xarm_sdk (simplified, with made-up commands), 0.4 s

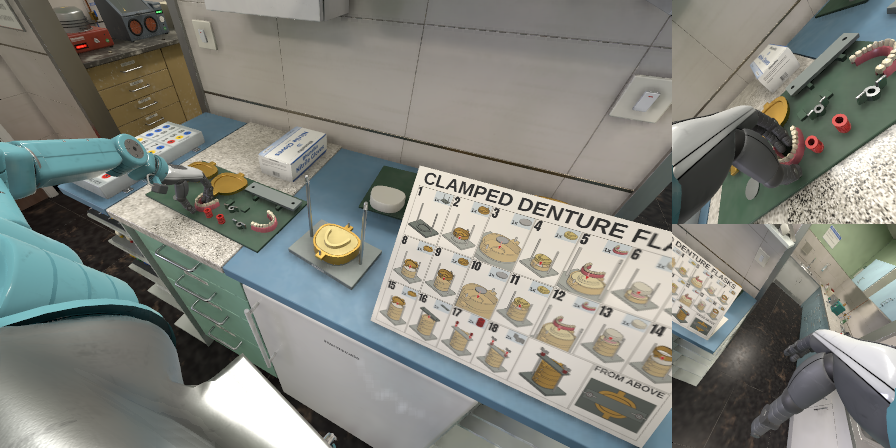R 251 -468 434, 0 0 -100, 100 1 0, 96, tips 15 -12 123, 21 106 124, 4 106 125. L 331 713 26, 0 0 -100, -98 -20 0, 30, tips 15 -24 124, 24 -69 125, 6 -69 126. Base. Head 40 44. Camera 109 53 527, 55 46 -70, 64 -77 0
right.set_servo_cartesian([251.2, -467.6, 433.9, -180.0, 0.0, 90.5])
right.set_gripper_position(850)
right.move_thumb(15.0, -12.0, 123.1)
right.move_index(21.2, 105.6, 124.2)
right.move_middle(4.0, 106.3, 125.3)
left.set_servo_cartesian([330.8, 713.1, 25.7, 179.8, -0.2, -78.5])
left.set_gripper_position(266)
left.move_thumb(15.1, -24.1, 124.2)
left.move_index(23.7, -69.0, 125.3)
left.move_middle(6.5, -69.2, 125.7)
base.move(0.0, 0.0, 0.0)
head.move(40.1, 44.1)

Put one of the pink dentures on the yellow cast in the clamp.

left.set_servo_cartesian([330.7, 713.0, 25.8, 179.8, -0.2, -78.5])
left.set_gripper_position(134)
left.move_thumb(15.2, -31.2, 124.3)
left.move_index(23.8, -61.1, 125.3)
left.move_middle(6.5, -59.0, 124.7)
base.move(0.0, -0.1, 0.0)
